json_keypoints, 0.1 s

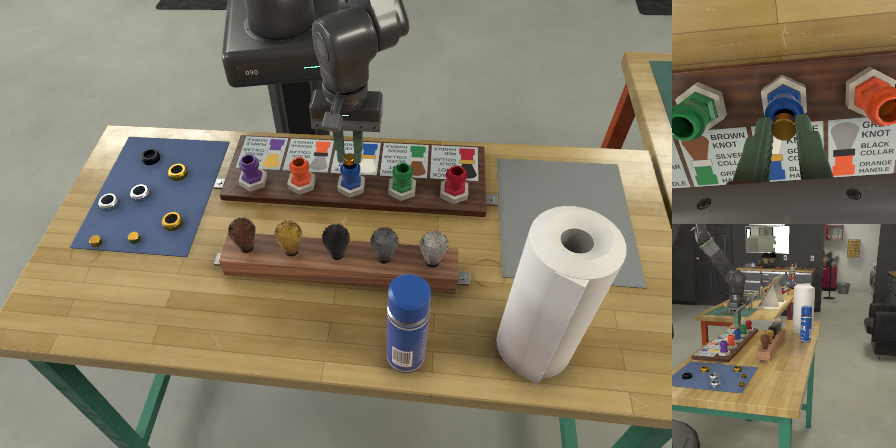R 483 114 871, 0 0 -100, -20 -98 0, 18. Camera 1212 88 1566, -64 -1 -77, 6 100 -6
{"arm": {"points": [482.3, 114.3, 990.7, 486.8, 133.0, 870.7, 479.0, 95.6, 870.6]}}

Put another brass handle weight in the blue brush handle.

{"arm": {"points": [481.2, 114.2, 980.9, 485.1, 130.1, 860.9, 478.4, 98.2, 860.9]}}
